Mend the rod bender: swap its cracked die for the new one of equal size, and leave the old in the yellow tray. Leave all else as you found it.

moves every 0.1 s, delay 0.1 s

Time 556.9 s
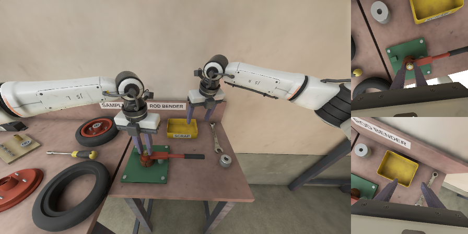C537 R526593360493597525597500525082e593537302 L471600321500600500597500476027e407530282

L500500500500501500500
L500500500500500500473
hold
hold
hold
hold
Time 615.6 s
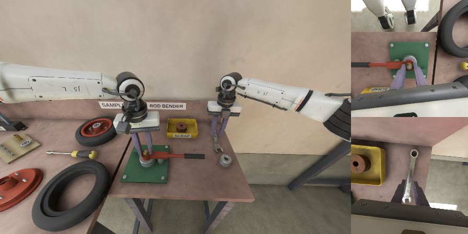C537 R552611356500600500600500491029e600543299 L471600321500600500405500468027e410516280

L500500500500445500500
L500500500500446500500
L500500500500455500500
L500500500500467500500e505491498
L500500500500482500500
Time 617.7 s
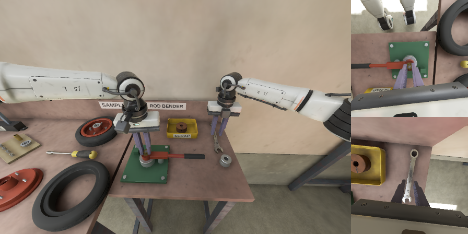C537 R552611356500600500600500491029e600543299 L471601321500600500402500522016e409519281

L500500500500556500500
L500500500500556501500
L499500500500555501500
L499500500500555500500
L499500500500555501500e501505502
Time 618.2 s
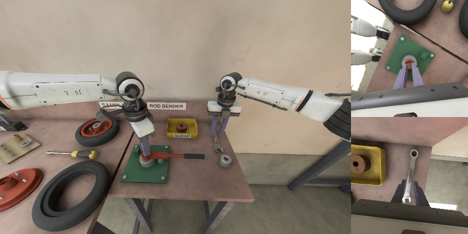C537 R552611356500600500600500491029e600543299 L471601321501600500460500592016e407524281

L499500500500555501500
L499500500500556500500
L499500500500556501500
L499500500500555501500e500504501
L499500501500555500500
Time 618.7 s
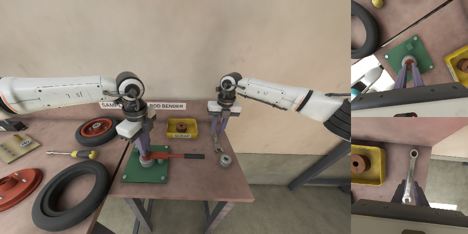C537 R552611356500600500600500491029e600543299 L471601321500600500559500581016e407528282

L499500501500556500500
L499500501501556501500
L500500501501555500500
L500500501500555500500e501502501
L500500501500556500500
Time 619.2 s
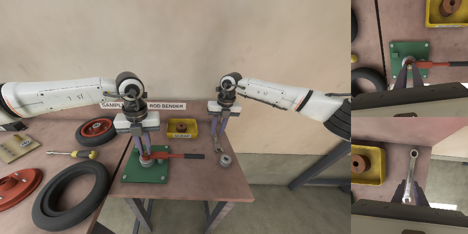C537 R552611356500600500600500491029e600543299 L471601321500600499599500490016e407531283

L500500501501553500500
L500500501501541500500
L500500501500527500511
L500500501500514500500
hold
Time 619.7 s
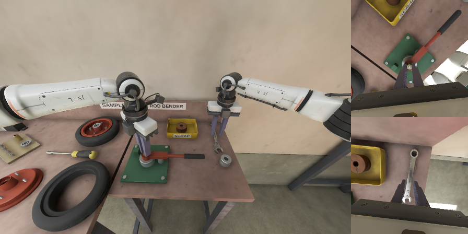C537 R552611356500600500600500491029e600543299 L471601321500600500572500430016e407533283

hold
hold
hold
L500500499500496500500
L500500499500477500500
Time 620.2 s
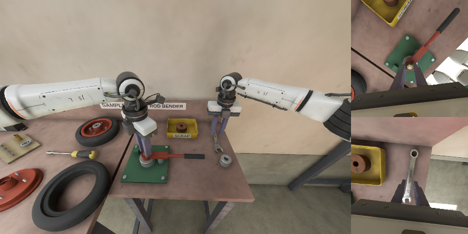C537 R552611356500600500600500491029e600543299 L471601321500600500574500432027e407533283

L500500500500456500500
L501500500500446500500e501493499
L501500500500445500500
L500500500500445500500
L500500500500445500500
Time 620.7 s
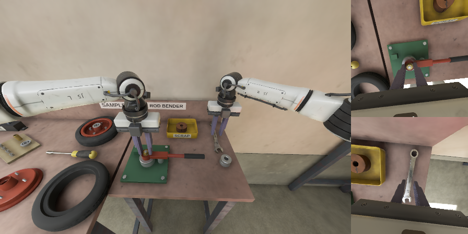C537 R552611356500600500600500491029e600543299 L471601321500600500598500520027e407530283

L500500500500444500500e499493498
L500500500501444500500
L500500500501445500500
L500501500500445500500
L500500500500445500500e501491498
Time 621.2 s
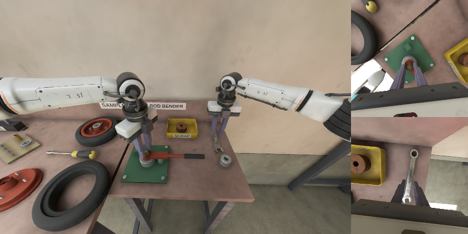C537 R552611356500600500600500491029e600543299 L471601321500600500532500595027e408527282

L500499500500444500500
L500500500500444500500
L499500500500445499500
L500500500501445500500
L500500500501445500500e502490498
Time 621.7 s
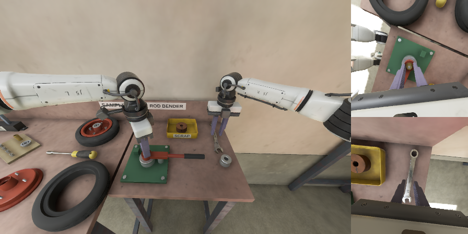C537 R552611356500600500600500491029e600543299 L471601321500600500434500576027e408523281

L500500500500445500500
L500500500500444500500
L500500500500444500500
L500500499500445500500e503489497
L500500500500445500500
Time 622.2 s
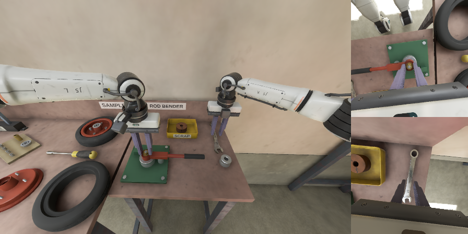C537 R552611356500600500600500491029e600543299 L471601321500600500404500471027e410518280

L500499500500445500500
L500500500501445500500
L500500500500446500500
L500500500500455500500
L500500500500467500500
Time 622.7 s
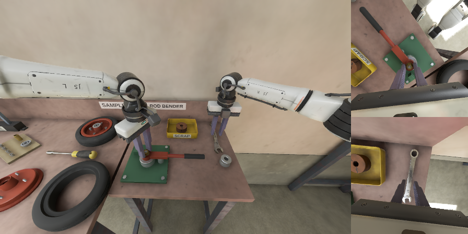C537 R552611356500600500600500491029e600543299 L471601321500600500461500408027e412513279

L500500500500482500500
L500500500500494500500
L500500500500499500500
L500500500500500500473
hold
hold
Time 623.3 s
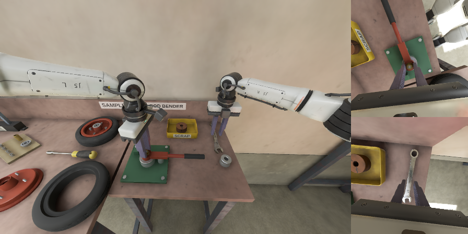C537 R552611356500600500600500491029e600543299 L471601321500600500476500403027e412512279

hold
hold
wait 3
L500500500500523500500e499501500
L500500500500546500500
L500500500500555500500
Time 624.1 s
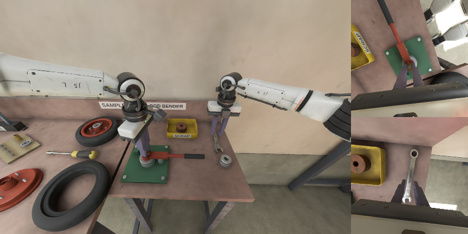C537 R552611356500600500600500491029e600543299 L471601321500600500454500411016e412513279

L500500500500555500500
L500500500500555500500
L500500500500556500500
L500500500500556500500
L500500500500555500500e497507501
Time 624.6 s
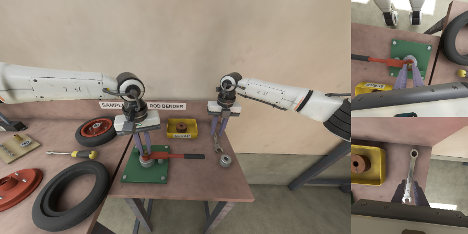C537 R552611356500600500600500491029e600543299 L471601321500600500400500495016e409520281

L500500500500555500500
L499500500500555501500
L499500500500556500500
L499500500500556500500
L499500500500555501500e499505501
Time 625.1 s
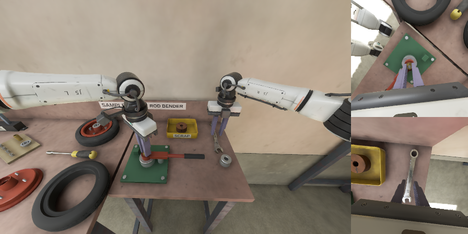C537 R552611356500600500600500491029e600543299 L471601321501600500445500584016e408524282

L499500500500555501500
L499500500500555500500
L499500500500555500500
L499500500500556501500
L499500501500556501500e501502501
